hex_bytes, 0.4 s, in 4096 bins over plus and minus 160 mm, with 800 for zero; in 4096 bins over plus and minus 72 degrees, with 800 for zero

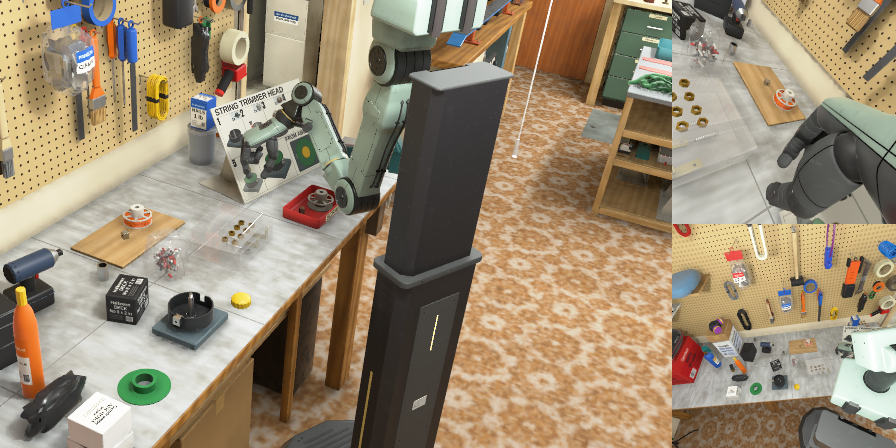R -131 984 1946, -4 100 -8, -97 -6 -23, 10, tips 19 35 149, 21 77 150, 8 52 89, -13 48 80. Base. Camera 1128, 5 50 86, 100 -10 0

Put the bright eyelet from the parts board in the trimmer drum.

8A5C75789805849798E758008008007FE8107FC800800800800800800800800800
